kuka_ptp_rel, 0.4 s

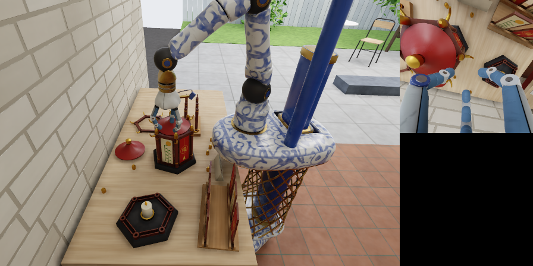R joints -37 10 -29 121 6 51 -63, 415 65 269, 0 0 -100, 39 92 0, 52, tips 0 -34 147, 29 17 147, -29 17 147. Torso joints 592. Base. Camera 439 778 765, -16 -79 -60, -98 17 4

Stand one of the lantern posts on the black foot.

PTP_REL {A1 6.00, A2 -9.56, A3 -5.43, A4 5.12, A5 -5.84, A6 2.97, A7 0.23}
GRIP(51.7)
